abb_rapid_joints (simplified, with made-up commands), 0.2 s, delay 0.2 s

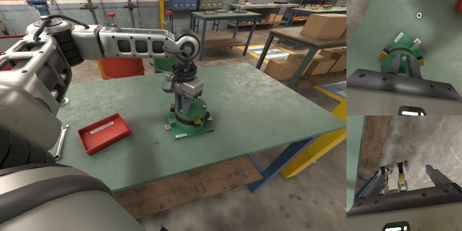R joints 118 58 -95 122 -67 98 -115, 341 -215 1067, 0 0 -100, 0 -100 0, 110. L joints 100 53 -98 106 -85 88 -137, 432 228 958, 0 0 -100, 18 98 0, 22. Torso joints 394. Base. Head 34 43. Camera 109 46 1272, 61 41 -68, 56 -83 0
T_ROB_R: MoveAbsJ [117.9,58.1,-94.8,122.1,-67.4,98.1,-115.0], v10, fine, tool0;
T_ROB_R: g_MoveTo 110.0;
T_ROB_L: MoveAbsJ [99.5,52.5,-98.4,106.3,-84.8,87.8,-136.9], v10, fine, tool0;
T_ROB_L: g_MoveTo 22.3;
Set_torso [393.7];
Set_base [0.0,0.0,0.0];
Set_head [34.1,43.0];

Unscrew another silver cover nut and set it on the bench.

T_ROB_L: g_MoveTo 0.3;
